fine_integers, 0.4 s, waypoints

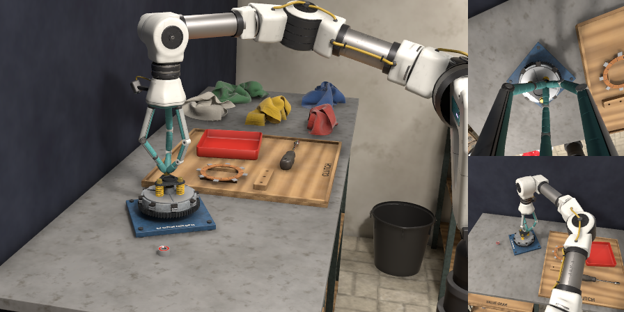R 675 -18 108, 0 0 -100, -77 -64 0, 0, tips 0 -5 198, 5 4 198, -6 3 198. Base. Camera 274 1241 609, 18 -92 -34, -98 -20 2
67520,-1752,10760,-28445,13266,-29,0,0,-487,19800,492,357,19811,-569,308,19795,0,0,0

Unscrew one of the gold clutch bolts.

67482,-1630,10435,-31229,-2931,36,0,0,379,19494,-714,-363,19299,612,-324,19292,2,87,2
